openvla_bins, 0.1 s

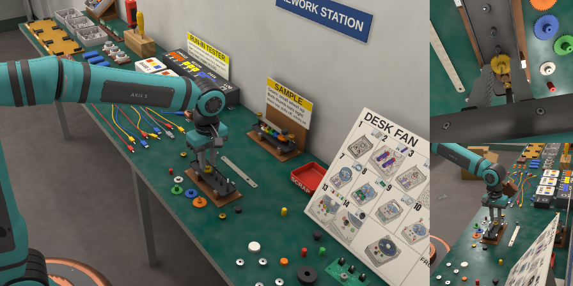R -21 60 1217, 0 80 60, -82 34 -45, 23. Camera 1639, 0 -80 -60

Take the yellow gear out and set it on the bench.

128 128 128 128 128 128 54
